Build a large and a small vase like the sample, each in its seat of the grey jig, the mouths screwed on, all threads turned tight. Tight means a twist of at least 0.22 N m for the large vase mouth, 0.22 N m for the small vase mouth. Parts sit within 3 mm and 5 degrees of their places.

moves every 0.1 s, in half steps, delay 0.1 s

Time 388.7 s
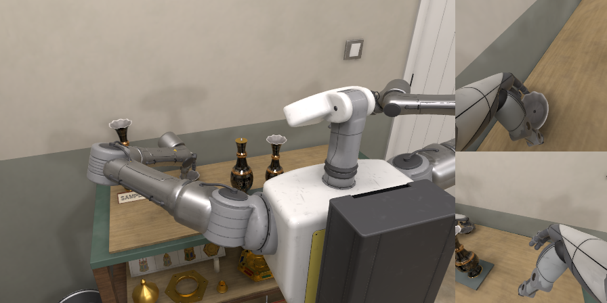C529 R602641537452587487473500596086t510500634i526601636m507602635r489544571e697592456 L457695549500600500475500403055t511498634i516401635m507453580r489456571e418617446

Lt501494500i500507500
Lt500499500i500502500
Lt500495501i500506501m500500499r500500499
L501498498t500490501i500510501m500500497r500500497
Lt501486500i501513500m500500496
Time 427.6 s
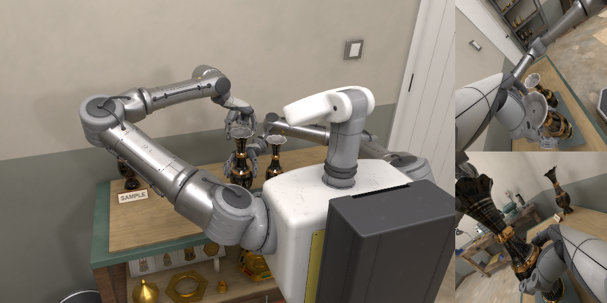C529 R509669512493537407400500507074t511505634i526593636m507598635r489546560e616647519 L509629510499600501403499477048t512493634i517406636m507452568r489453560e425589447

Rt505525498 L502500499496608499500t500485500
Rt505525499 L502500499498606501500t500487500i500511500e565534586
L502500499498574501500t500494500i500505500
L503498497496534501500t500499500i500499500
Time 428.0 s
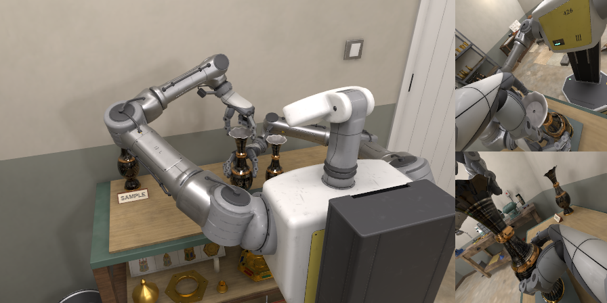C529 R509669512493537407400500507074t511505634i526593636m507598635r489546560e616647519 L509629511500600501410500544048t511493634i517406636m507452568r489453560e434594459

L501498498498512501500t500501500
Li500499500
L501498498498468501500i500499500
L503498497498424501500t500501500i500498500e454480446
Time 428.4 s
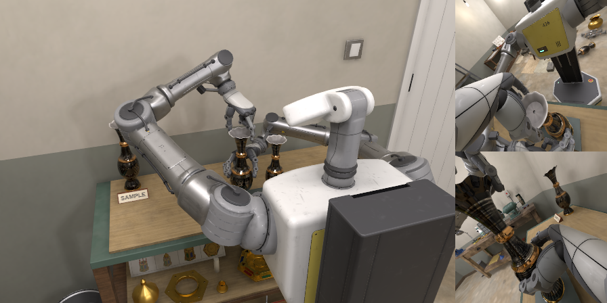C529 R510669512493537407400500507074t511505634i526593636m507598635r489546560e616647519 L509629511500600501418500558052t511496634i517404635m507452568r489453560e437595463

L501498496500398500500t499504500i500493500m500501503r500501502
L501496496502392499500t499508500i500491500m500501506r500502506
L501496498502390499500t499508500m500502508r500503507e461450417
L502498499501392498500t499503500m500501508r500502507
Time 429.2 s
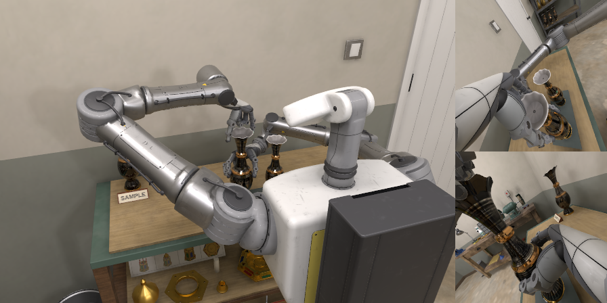C529 R510669512493537407400500507074t511505634i526593636m507598635r489546560e616647519 L510629511499600499434498425064t510504634i516395635m506453579r489456570e425577437

L502498499502392501500
L502498501502390501500t500499500
L502498501502392501500t500496500i500504500e581446552
L501500502501392502500t501493500i500507500
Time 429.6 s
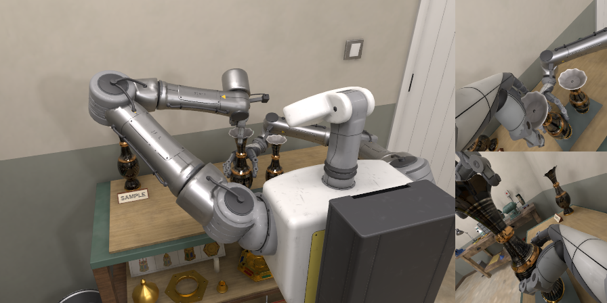C529 R510669512493537407400500507074t511505634i526593636m507598635r489546560e616647519 L510629511501600499508499400063t510503634i516395635m507453580r489456571e434568441

L502498499501422504500t501490500i500510500
L502498499501462504500t501490500i500510500
Lt500498500i501500500
Lt500496500i501504500m500500499r500500499
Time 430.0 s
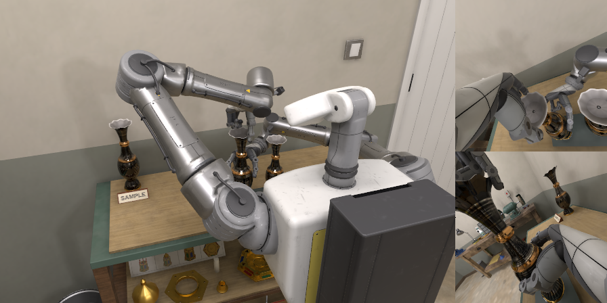C529 R510669512493537407400500507074t511505634i526594636m507598635r489546560e616647519 L510629511501600500561500421050t511494634i516404635m507453580r489456571e448560449

Lt500490501i500509501m500500496r500500497
Lt500486500i500514500
Lt500487500m500500497r500500497
L499500498500532500500t501485500i501515500m500500497r500500497
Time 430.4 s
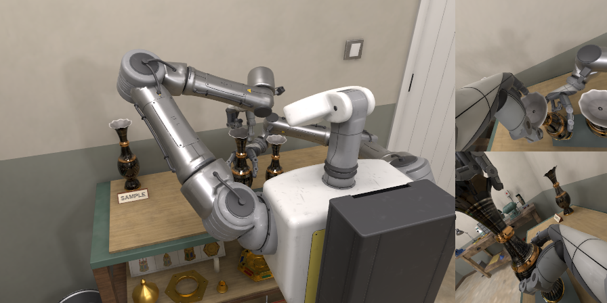C529 R510669512493537407400500507074t511505634i526594636m507598635r489546560e616647519 L510629511500600500561500421048t511493634i517405636m507453576r489456568e448560449

L501500498500576500500t500485499m500500497r500500497e433536467
L499502496500602500500t501485499m500500497r500500497
L499502496502608499500t501485499m500500497r500499497
L499500496501608498500t500486500i500514500m500500497r500499497e429552453
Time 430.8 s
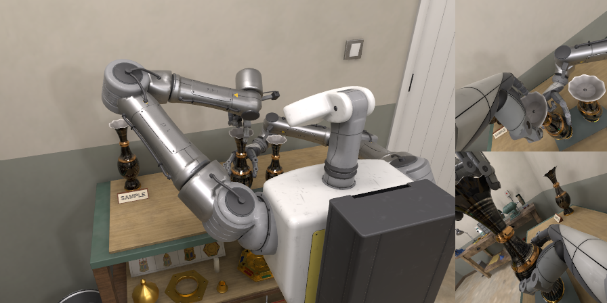C529 R510669512493537407400500507074t511505634i526594636m507598635r489546560e616647519 L510629511499600499509499400047t512492634i517405635m507453573r489456565e433569441

L499500496499608498500t500486500m500500497r500499497
L499500498499606498500t500486500m500500497r500499498
L500500500501602496500t501486500m500499498r500499498e474558509
L498500501499602496500t500485500m500499498r500499499
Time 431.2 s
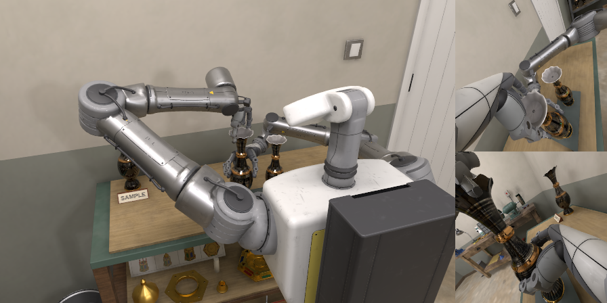C529 R510669512493537407400500507074t511505634i526594636m507598635r489546560e616647519 L510629510498600499443499418047t512493634i516406635m507453569r489455561e425575436

L498500501499606498500t500485500i501513500r500499499
L500500500499608498500t500486500
L502500499498610499500t501486500
L502500499498610499500t501486500
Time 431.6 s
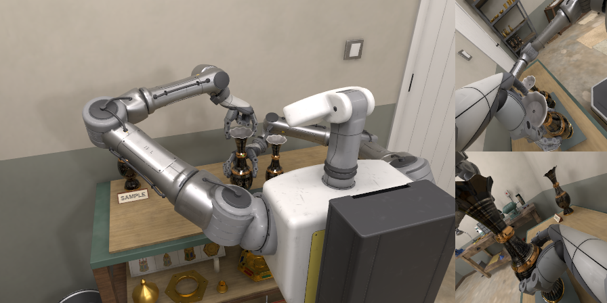C529 R510669512493537407400500507074t511505634i526594636m507598635r489546560e616647519 L509629510499600501402499482048t512493634i516406635m507452568r489454560e425588446

L502500499498608499500t501485500e567538592
L502500499496586501500t500493500i500507500
L504498499496546501500t500501500i500500501
L504498499498518501500i500499500
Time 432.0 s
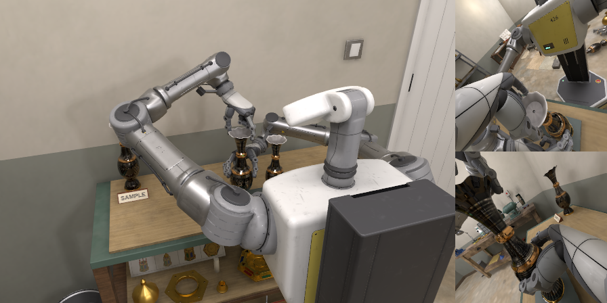C529 R510669512493537407400500507074t511505634i526594636m507598635r489546560e616647519 L509629511500600501416500554048t511493634i516406635m507452567r489454560e436596462

L501498498500510500500i500499500
L501498498498482501500t500499500
L504498499498436501500t500500501i500499500e461484457
L501498498500402500500t499503500i500495500m500500501r500500501
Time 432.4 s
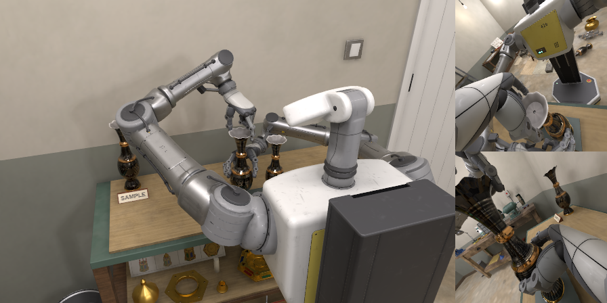C529 R510669512493537407400500507074t511505634i526594636m507598635r489546560e616647519 L510629511500600500417500556052t511496634i516404636m507452567r489454560e437596463

L499496496502392499500t499507500i500491500m500501506r500502505
L501496496502392499500t499508500i500492500m500502508r500503507e452456416
L503498497502392499500t499505500m500502508r500503507
L504498499501392498500t500500499m500500506r500501506
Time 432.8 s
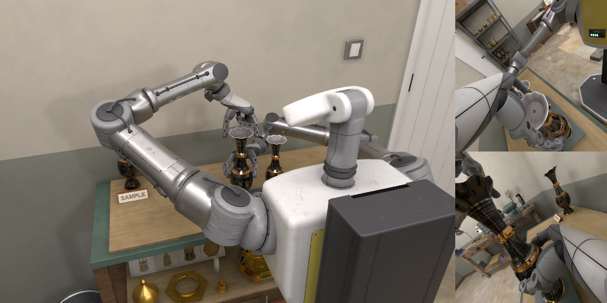C529 R510669512493537407400500507074t511505634i526594636m507598635r489546560e616647519 L510629510498600499403498474065t510505634i516395636m507453574r489456566e425585443

L502498499503394497500t501498500m500499504
L504498499504396499500m500499503e509452473
L504498499504394499500r500500501
L504498501502392499500
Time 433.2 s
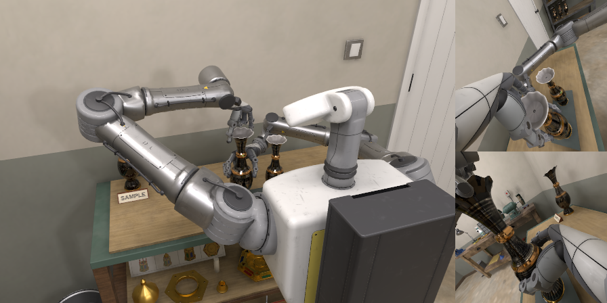C529 R509669512493537407400500507074t511505634i526593636m507598635r489546560e616647519 L510629511500600499442499418064t510503634i516395636m507453579r489457570e425577437

L504500501502392501500e557454540
L502500501502392501500t501497500i500503500
L502498501502392501500t501494500i500506500
L501498502501410504500t502491500i500509500e584454547
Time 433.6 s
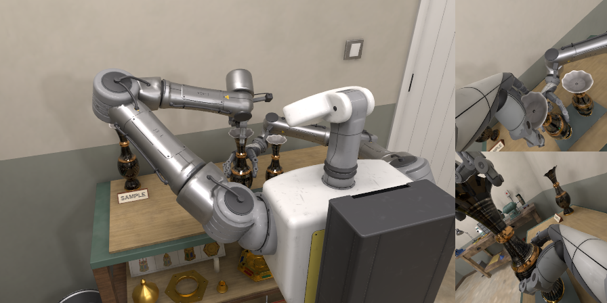C529 R510669512493537407400500507074t511505634i526594636m507598635r489546560e616647519 L510629511502600500529499404061t510501634i516397636m507453580r489457571e440565446

L502498499501450504500t502490500i500510500
L501498498501482504500t502490500i500510500
Lt500498500i500502500
Lt500494500i500507500m500500498r500499498
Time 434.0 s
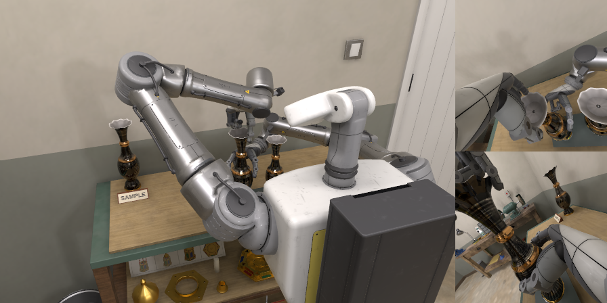C529 R510669512493537407400500507074t511505634i526594636m507598635r489546560e616647519 L510629511500600500558500419049t511493634i517404635m507453580r489457571e447561449

L499498498t500488500i500512500m500500496r500500497
L499498498500500500500t500487500i500513500r500500497
L499498498500520500500t501483500i501516500m500500497r500500497
L501500498500560500500t501484500m500500497r500500497
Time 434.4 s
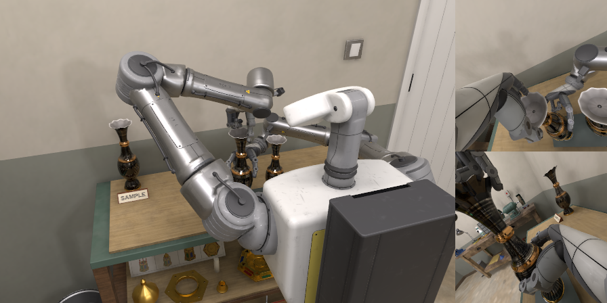C529 R510669512493537407400500507074t511505634i526594636m507598635r489546560e616647519 L510629511500600500558500419048t511493634i517405635m507453577r489457568e447561449

L499500496500592500500t501484500m500500497r500500497
L497500497499604498500t500484499m500500497r500499497e416554451
L499500496499608498500t500484499m500500497r500499497
L499500496501608498500t500484499m500500497r500499497
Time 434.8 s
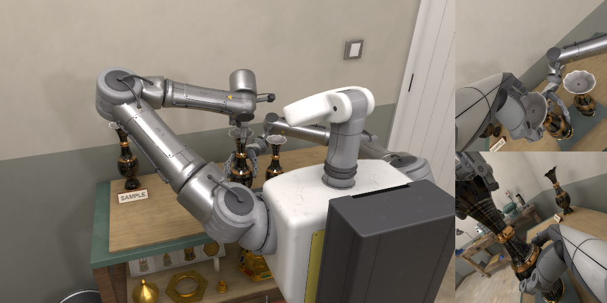C529 R509669512493537407400500507074t511505634i526594636m507598635r489546560e616647519 L510629511499600499503499400047t512492634i517406635m507453573r489456564e433569442

L499500498501604498500t500485500m500500497
L500500500499602498500t500485500m500499497r500499498
L500500500499602498500t500485500
L500500500499604496500t500484499i500515500r500498499
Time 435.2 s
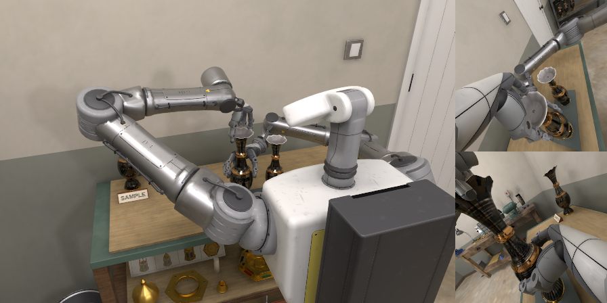C529 R509669512493537407400500507074t511505634i526594636m507598635r489546560e616647519 L510629510498600500431499427047t512492634i517406635m507452569r489455561e424578437

L500500500498604499500t500484499e516554564
L500500500498606499500t500484499
L502498499496608499500t500484500
L502498499496606501500t500484500e562538591
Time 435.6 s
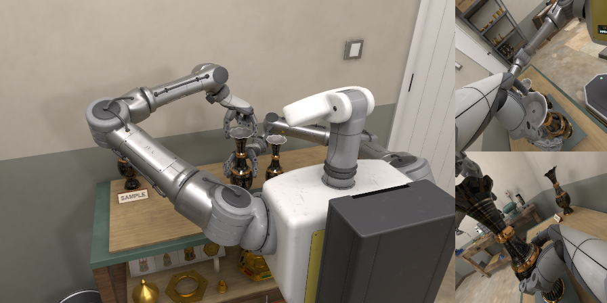C529 R509669512493537407400500507074t511505634i526594636m507598635r489546560e616647519 L509629510500600502400500496047t512492634i517406635m507452568r489453560e426589448

L502498499498592501500t500490500i500509500
L504498499498554501500t500498500i500501500
L504498499496522501500t500500499i500499500
L501498498498510501500t500499500
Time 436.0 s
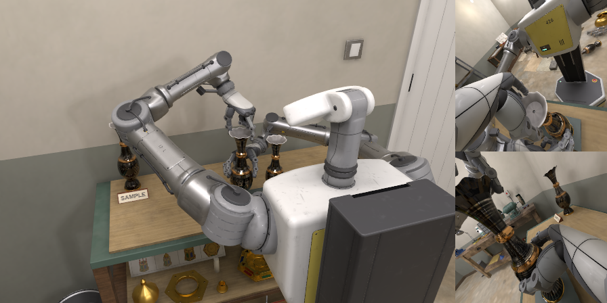C529 R510669512493537407400500507074t511505634i526594636m507598635r489546560e616647519 L509629511501600501417500555049t511494634i517406635m507452568r489453560e436595462

L501496498498490501500t500499500i500499500
L504496499499444502500t500500501i500499500e469482463
L503498497501408502500t500503500i500496500
L501498496502394499500t499506500i500492500m500501505r500502504e444462418
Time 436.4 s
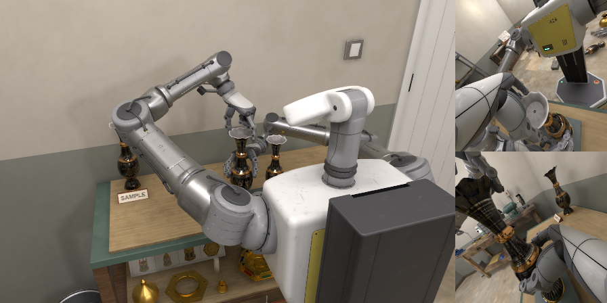C529 R510669512493537407400500507074t511505634i526594636m507598635r489546560e616647519 L510629511500600500410500543052t511496633i517404635m507452568r489453560e434594460

L501498496501390498500t499509500i500492500m500501506r500501505
L501498498501390498500t499506500m500500506r500501506
L502498499501392498500t500501500m500500507r500501506e485440431
L504498499502396499500
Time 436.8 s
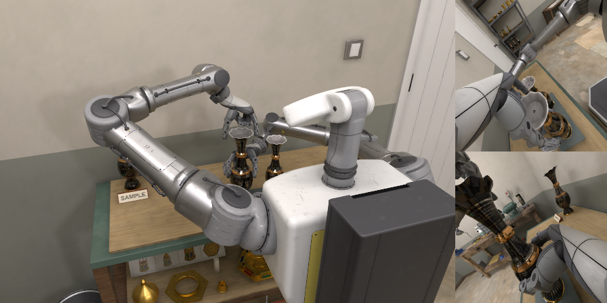C529 R510669512493537407400500507074t511505634i526594636m507598635r489546560e616647519 L510629511499600499407499464065t510505634i517395635m507453574r489454565e425584442

L505498496504396499500m500500504r500502504
L504500499504394499500
L502500501502392499500
L504498501502392501500e557454540
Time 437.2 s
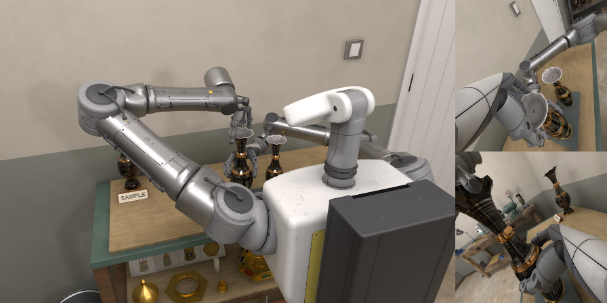C529 R510669512493537407400500507074t511505634i526594636m507598635r489546560e616647519 L510629510500600499459499409063t510503634i517395635m507453579r489457571e427573436

L504498501502392501500t501497500i500503500m500500501
L502498501501392502500t501493500i499506500e592446554
L501498502501404504500t501491500i499509500
L502498499501442504500t502490500i500510500
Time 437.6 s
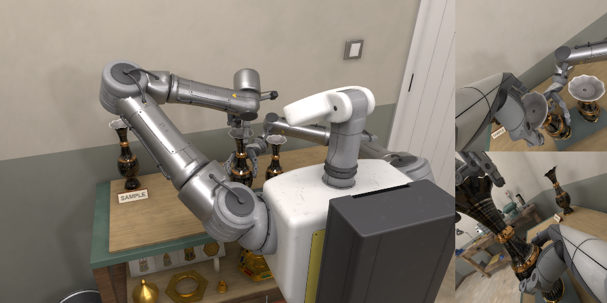C529 R510669512493537407400500507074t511505634i526594636m507598635r489546560e616647519 L510629511502600499538499407058t510500634i516398635m507453580r489457571e441562445

L499498498501476504500t501494500i500511500
Lt500498500i500502500
Lt500493501i500506501m500500498r500499499
Rt503524498i499487499m498487499 Lt501486500i501511500m500500496r500500497
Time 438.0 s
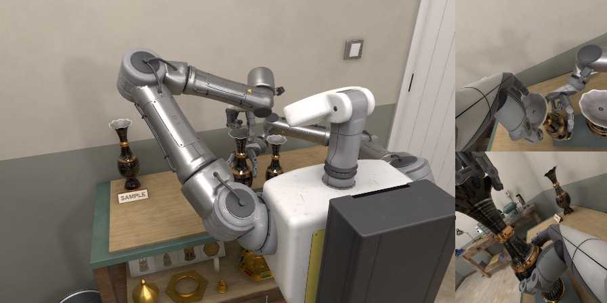C529 R509669512493537407400500507074t511505634i526594636m507598635r489546560e616647519 L510629511500600500561500421050t511494633i516405635m507453580r489457571e449559448

Lt501484500i501515500r500500497
Lt500485500m500500497r500500497
L499498498500512500500t501485500i500515500m500500497r500500497
L501500498500552500500t501485500m500500497r500500497
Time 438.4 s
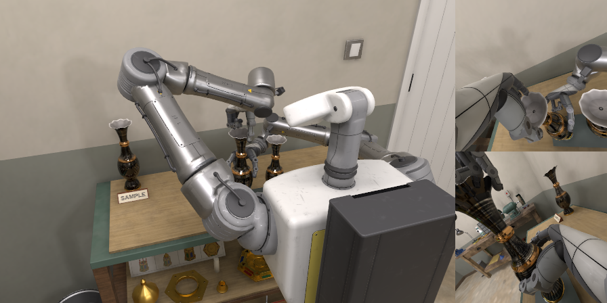C529 R510669512493537407400500507074t511505634i527593635m507598635r489546560e616647519 L510629511500600500561500421048t512493634i517405635m507453576r489457568e449559448

L501502498500590500500t501485499m500500497r500500497e419546462
L497502497499604498500t501485499m500500497r500499497
L499500496501606498500t501485499m500500497r500499497
L499500498501606498500t501485500m500500497r500499497e437548459
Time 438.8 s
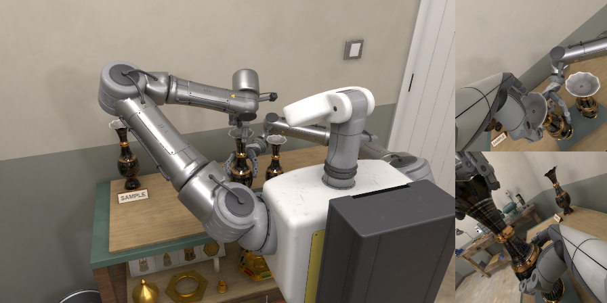C529 R509669512493537407400500507074t511505633i527593635m506598635r489546560e616647519 L510629511499600499510499401047t512492634i516405635m507452572r489456564e435566442

L499500498499606498500t501485500m500500497r500499498
L499500498499604498500t501485500m500499497e469546494
L498500501501602498500t501485500i501514500r500498499e477564521
L498500501499602496500t501485500
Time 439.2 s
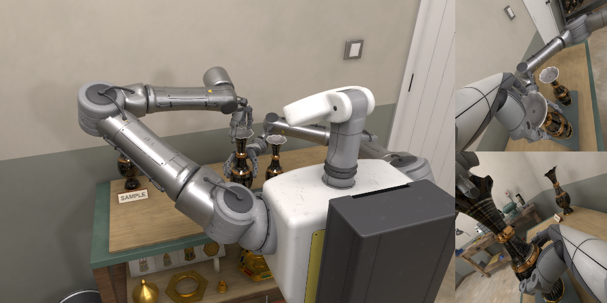C529 R510669512493537407400500507074t511505633i527593635m506598635r489546560e616647519 L510629510498600500437499423048t512493634i516406635m507452569r489455561e425575436

L500500500498604499500t501485500
L502500499498606499500t501485500
L502500499498606499500t501485500
L502500499498606499500t501485500e556544588
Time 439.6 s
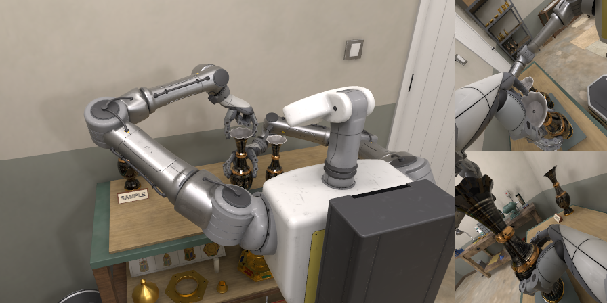C529 R509669512493537407400500507074t511505633i527593635m506598635r489546560e616647519 L509629510499600501400499498048t511493634i516406635m507451568r489453560e428591451

L502500499498598499500t500489500i500510500
L504500499496562501500t500497500i500503500
L504500499496528501500t500501500i500499500
L501498498498510501500
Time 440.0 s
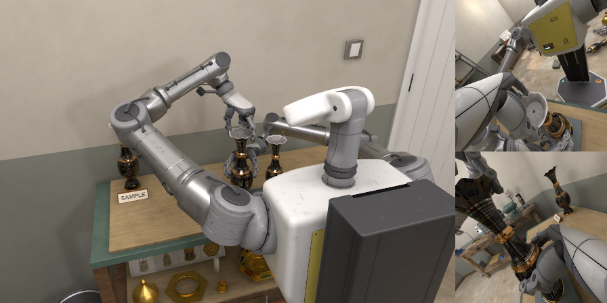C529 R510669512493537407400500507074t511505633i527593635m506598635r489546560e616647519 L509629511501600501414500551049t511494634i516406635m507451568r489453560e435596461

L501498498498496501500i500499500
L504498499499456502500t500500501i500499500e478486473
L503500497501414502500t500502500i500497500
L501500496502394499500t499506500i500493500m500501504r500502504e442464418
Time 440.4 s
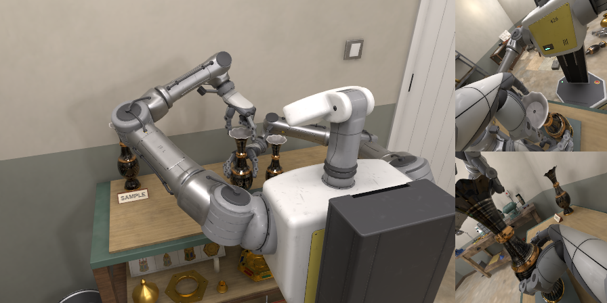C529 R510669512493537407400500507074t511505633i527593635m506598635r489546560e616647519 L510629511500600499410500543053t511496634i516404635m507451568r489453560e434594460

L499502496501392498500t499508499i500491500m500502507r500503507
Rt503525499i498487500m500488499 L501502498501392498500t499506500i500494500m500501509r500503507
L504502499502392499500t500502500m500500507r500501506e483442432
L504500499504394499500t500499500m500500505r500500504
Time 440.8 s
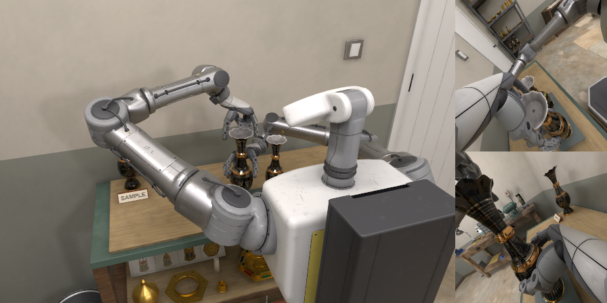C529 R510669512493537407400500507074t511505633i527593635m506598635r489546560e616647519 L510630511499600499406499466064t510504633i516395635m507453574r489456567e424585443

L503500497504396499500r500500503
L504500499502394499500m500500502
L504498501502392499500
L504498501504392501500e554456539
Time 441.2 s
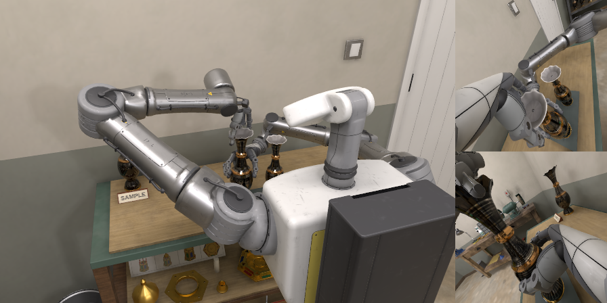C529 R509669512493537407400500507074t511505634i527593636m507598635r489546560e616647519 L510630510500600498459498409063t510503634i516395635m507453579r489457571e426575437

L502498501502392501500t501497500i500502500
L502498501501392502500t501494500i500506500
L501500502501398504500t501494500e593450553
L500498500501432504500t501494500i500505500
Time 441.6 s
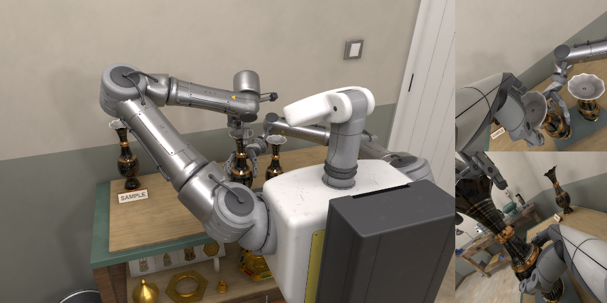C529 R510669512493537407400500507074t511505634i527593636m507598635r489546560e616647519 L510630511502600499537499407059t510500634i516397635m507453580r489457571e440565446

L501498498501472504500t501494500i500506500
Lt501494500
R501506498 L498498499501498502500t501494500i500501500
Li500504500
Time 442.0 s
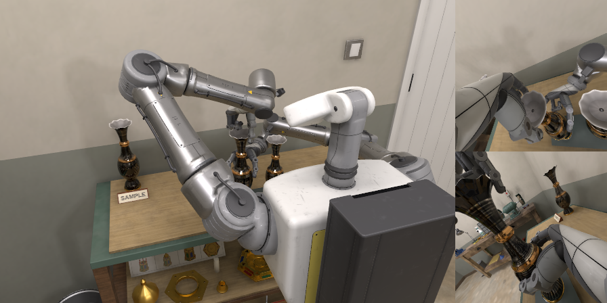C529 R510669512493537407400500507074t511506634i527594636m507598636r489546560e616647519 L510630511500600500564500423049t511493633i517404635m507453580r489457571e449560450

Lt500491500i500510500m500500498r500500498
Lt501484500i501517500m500500496r500500497
L499498498500502500500t501474498i501524499r500500497
L499498498500510500500t502470497i502528498m500500497r500500497
